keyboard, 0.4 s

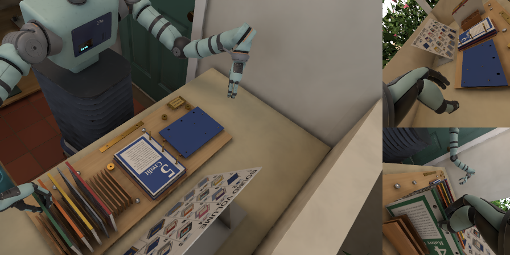R -314 701 262, 40 91 -10, 62 -19 76, 3, tips 13 31 105, 18 46 106, 3 47 105. L 223 691 739, 0 100 0, 7 0 100, 39, tips 12 -14 104, 18 -65 105, 4 -65 106. Base. Camera 858, 8 78 62, 99 -10 0

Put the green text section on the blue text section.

R> r30 k5 e3 j4 x3 thumb 2 13 -8 index 0 -10 -5 middle 1 -6 -2
